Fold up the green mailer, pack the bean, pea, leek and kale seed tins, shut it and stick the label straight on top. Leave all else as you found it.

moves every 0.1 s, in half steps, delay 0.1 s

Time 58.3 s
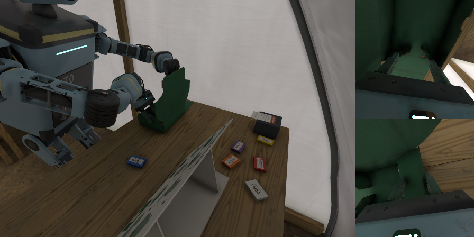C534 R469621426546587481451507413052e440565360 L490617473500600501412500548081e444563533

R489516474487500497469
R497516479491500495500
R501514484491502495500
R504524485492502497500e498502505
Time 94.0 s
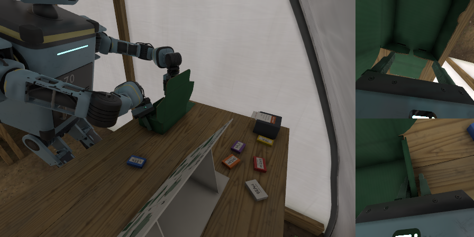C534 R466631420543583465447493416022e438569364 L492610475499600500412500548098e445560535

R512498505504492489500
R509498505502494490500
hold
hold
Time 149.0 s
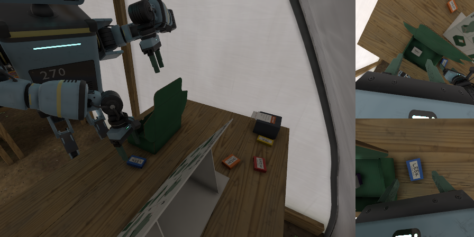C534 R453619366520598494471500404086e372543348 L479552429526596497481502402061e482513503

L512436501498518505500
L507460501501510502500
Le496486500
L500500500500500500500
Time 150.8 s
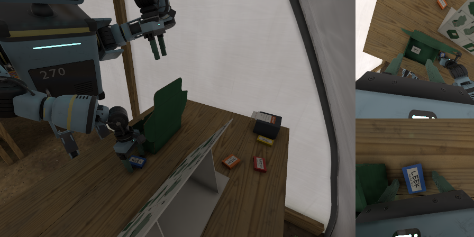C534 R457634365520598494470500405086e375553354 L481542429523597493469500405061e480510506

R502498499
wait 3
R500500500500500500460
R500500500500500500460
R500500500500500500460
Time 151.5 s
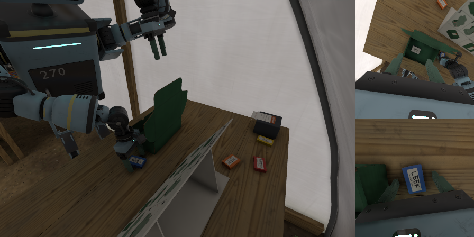C534 R457634365520598494470500405085e375553355 L481542429523597493469500405061e480510506

R500500500500500500460
R500500500500500500460
R500500500500500500460
R500500500500500500490
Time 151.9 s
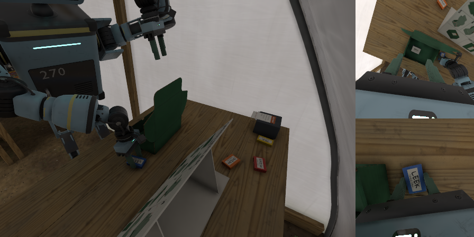C534 R457634365520598494470500405045e375553355 L481542429523597493469500405061e480510506

R500500500500500500490
R500500500500500500490
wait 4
R488462499e491468478
R472426498
R447424493
R425446492
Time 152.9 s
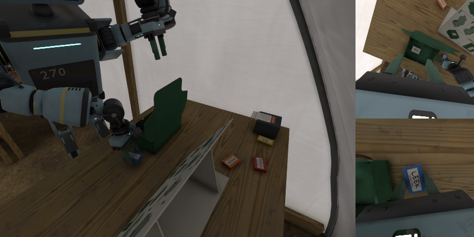C534 R453624365520598494470500405045e373547350 L481542429523597492469500405061e480510506

R413460491
R407468492e431462445
R404474491
R404476491 L500500500
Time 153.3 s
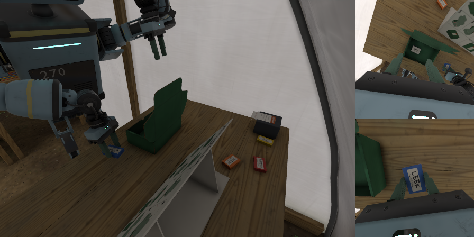C534 R434616363521598494470500405045e359539337 L481542429523597492469500405061e480510506

R403478490499500503500
R406480491
R418482491e431478474
R435486494e444482481
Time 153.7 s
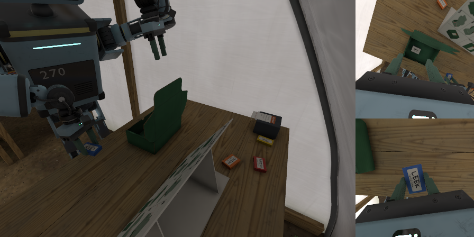C534 R412611360520598493470500405045e339533327 L481542429523597492469500405061e480510506

R463492498e468490489
hold
R500500500
hold
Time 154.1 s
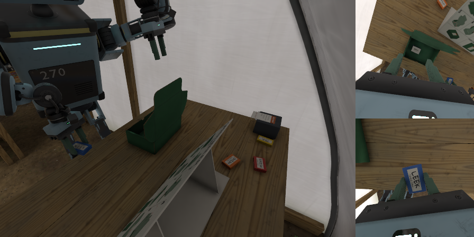C534 R408610360520598494470500405045e335532325 L481542429523597493469500405061e480510506

hold
B504504497
B510509491
B517516485
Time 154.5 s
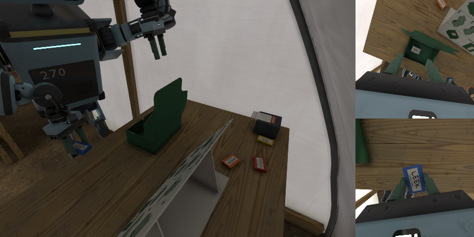C534 R408610360520598493469500405045e335531325 L481541428523597492469500405061e481510506

L508504498 B523522479
B528526475
B533530471
B536533468
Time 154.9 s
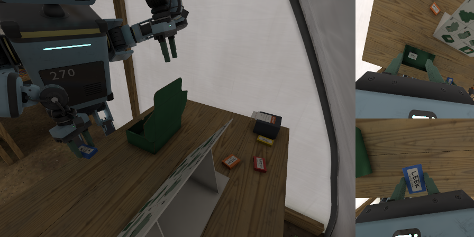C534 R416610355519598492463500407045e340531326 L494542419522597491463500407061e496510497

B537534467
B537533468
B536532469
B532529471
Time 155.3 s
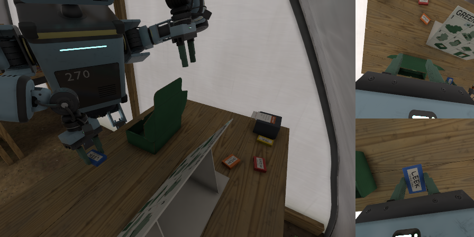C534 R428610347518598490454500411045e349531325 L512542403521597489454500411061e521510481

B528526474
B523521479
B517516485
B510510491
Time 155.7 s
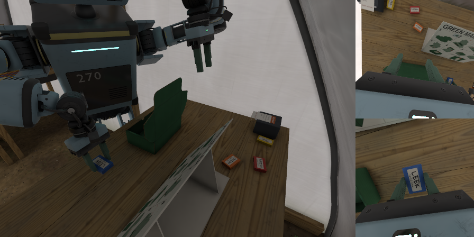C534 R435610341517598489448500415045e355531324 L523542390520597487448500415061e539510466

hold
hold
R510496529 B500500500
R527492556
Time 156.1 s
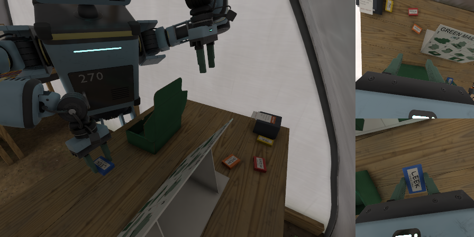C534 R436610340517598489447500415045e357531324 L524541389520597487447500415061e543510463

R545492578
R551490591500498500500e581498511
R550490598e588496517
R549490599500498500500e592498524
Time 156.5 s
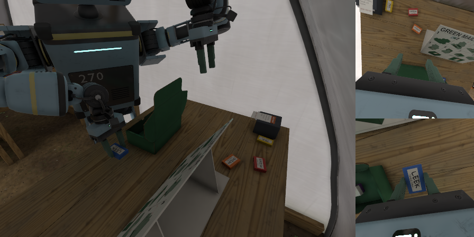C534 R446608358518598489448499415045e370532326 L524542388520597487447500415061e543510463

R550494598502496499500e593504530
R552496597
R550500598
R548504597500496500500
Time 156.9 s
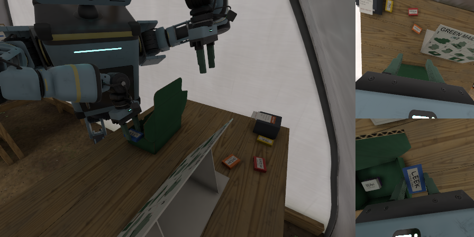C534 R456607379518598490449500414045e390532332 L524542388520597487447500415061e543510463

R545520591
R542538586e576528559
R532564565499498498500e558540550
R519584539e536552536
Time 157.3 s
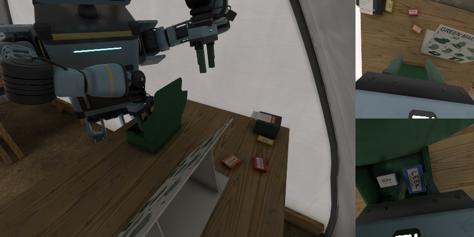C534 R466612398518598489450500413045e408537344 L524541388520597487447500415061e543510463

R507586519502498499500e515554522
R504570507
R499554503
R498540501
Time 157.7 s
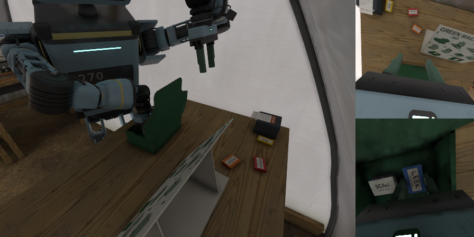C534 R467629402518598490451500413045e413547350 L524542388520597487447500415061e543510463

R500522500
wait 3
R500500500
hold
hold
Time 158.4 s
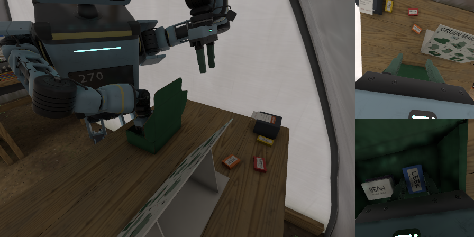C534 R467633402518598490452500413045e413551351 L524542388520597487447500415061e543510463

hold
R500500500500500500516 L530532507
R500496500 L560564517
R500472500 L574580524
R500442500 L573578522
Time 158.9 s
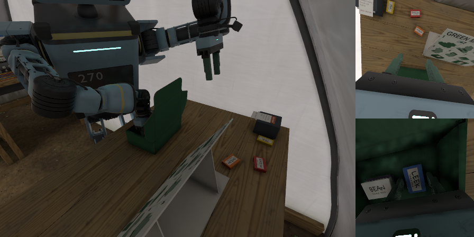C534 R467632402518598490452500412061e413551351 L532550391520597487447500415061e545514467

R491420500 L572576520499500498500
R483408497e491442482 L572576520
R467414483e473440469 L574576519499500498500
R449432465502500499500e448452454 L573576517
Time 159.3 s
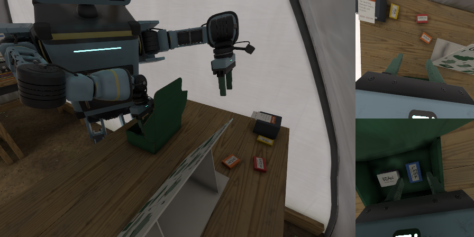C534 R465614402519598490452500413061e412542348 L548567395521597487447500415061e546524477

R437460444e429468446 L573574517499500498500
R432482429e416478443 L575574517
R431498423e409486447 L577572516
R433502419498500501500 L578572517500500500500
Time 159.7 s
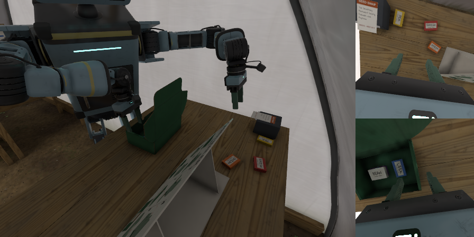C534 R451607389519598491452502413061e398534336 L564583399521597487447500415061e546530483

R433506419 L580570514e501510497
R433510419499500503500 L581568511500500500500
R435510418 L584562508500500500500
R436510420e396492484 L586564507
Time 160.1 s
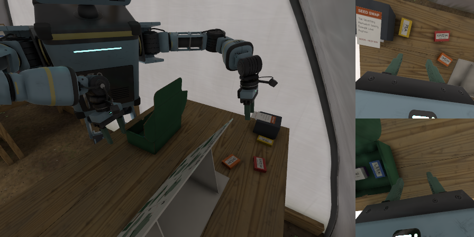C534 R437608371519598490452501412061e376532327 L582598402521597487447500415061e546533482

R443508430e406490491 L585564505500500500500
R455506444e425492497 L582564504
R473504469 L567562500
L549552496
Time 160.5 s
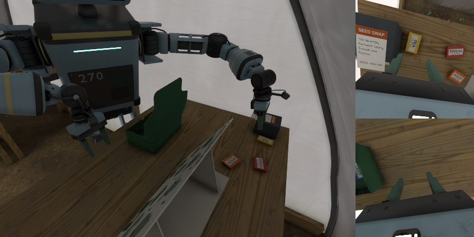C534 R426610357519598490452501412061e354530324 L601614404521597487447500415061e547538471

L526534494
hold
hold
hold
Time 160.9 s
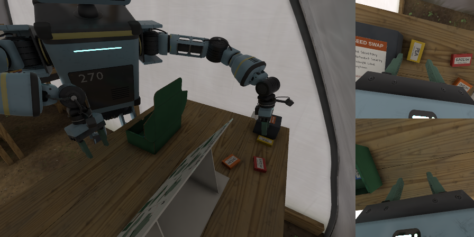C534 R426610357518598490452500412061e354530324 L605618404521597487447500415061e547541467

hold
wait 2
L502500499
hold
hold
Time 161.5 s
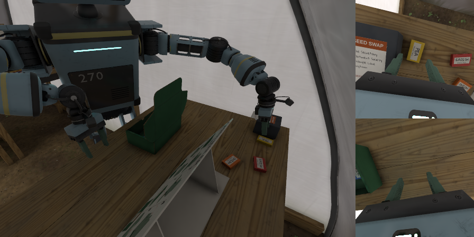C534 R426610357518598490452500412061e354530324 L605618403521597487447500415061e547541467

hold
L505528491501504502500
L510554484501506502500
L510560484
L511546490499502498500
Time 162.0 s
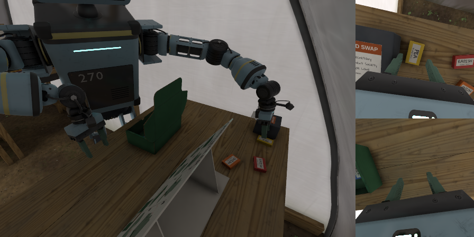C534 R426610357518598490452500413061e354530324 L606624402520597487445500417061e546545462

L509536496
L505528497500500500500
L501516497
hold
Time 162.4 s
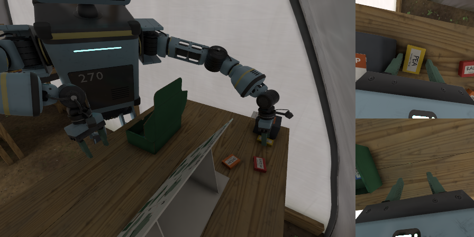C534 R426610357518598490452500412061e354530324 L608632400520597487444500417061e544551456

L500500500
hold
L500500500500500500460
L500500500500500500460
L500500500500500500460
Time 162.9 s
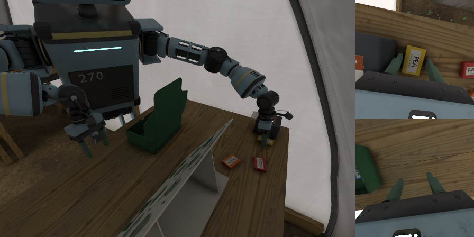C534 R426610357518598490452500412061e354530324 L608633400520597487444500417056e544551456

L500500500500500500490
L500500500500500500490
L500500500500500500490
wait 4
L486458498
L470416497e518438554
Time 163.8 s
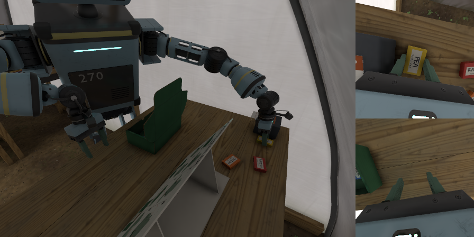C534 R426610357518598490452500412061e354530324 L608633400520597487444500417045e544551456

L454398496
L438408497500500500500
L432414493499500498500
L427420492499500498500
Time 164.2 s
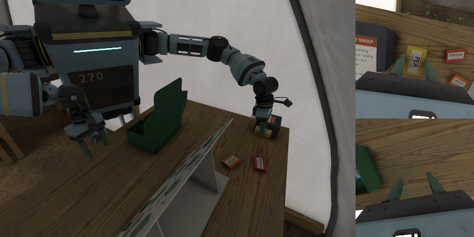C534 R426610357518598490452500412061e354530324 L598614399521597486444500417045e547539468

L422422492499500498500
L421422490496500497500
L421422490496500497500e497474526
L421420490498500496500
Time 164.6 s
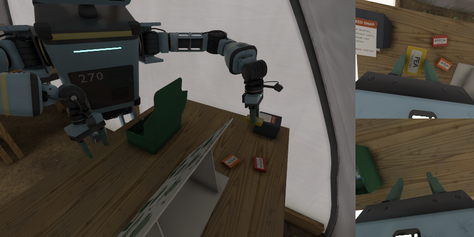C534 R426610357518598490452500412061e354530324 L582598397523596485444500417045e547533478

L421422490
R500502500 L421426490
L420424491501500502500
L420422491502500504500
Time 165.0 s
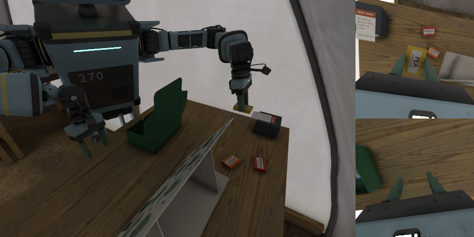C534 R426610357518598490452500413061e354530324 L566581395525596484444501417045e546529480

L420422491503500505500
L419424489e497462472
L420426488502500504500
L420422488502500504500
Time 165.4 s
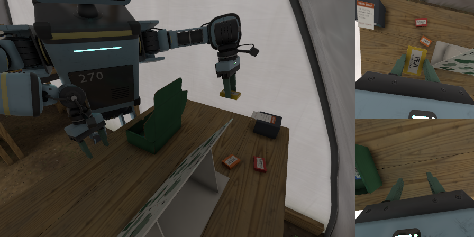C534 R426610357518598490452500412061e354530324 L548565393522596485444500417045e546523476

L420424491
L422426492501498502500
L433436491
L446448491501500502500e488462470
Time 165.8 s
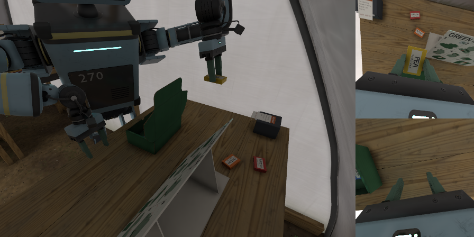C534 R426610357518598490452500412061e354530324 L531549391521597486444500417045e545514468

L469468495
hold
L500500500
hold
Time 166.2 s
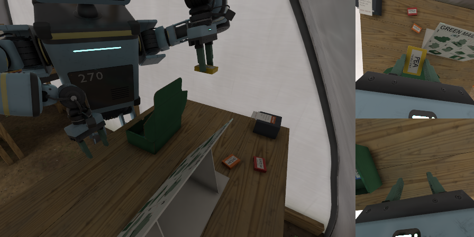C534 R426610357518598490452500412061e354530324 L524541389520597486444500417045e543509464

hold
B497497506
B492492516
B486486528
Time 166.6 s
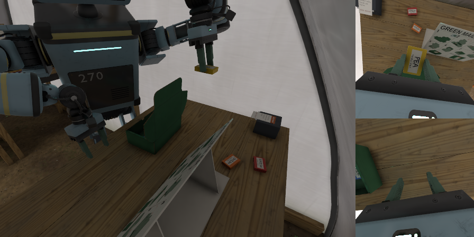C534 R426610357518598490452500412061e354530324 L524542390520597487445500417045e542509465

B481480539
B477475548
B473470556
B470466563
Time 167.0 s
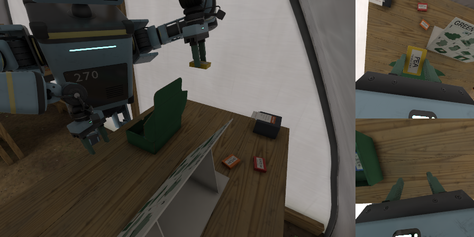C534 R425610363519598492462500408061e358530322 L519542406521597489454500411045e529509483

B468464568
B467463572
B466461574
B466461572
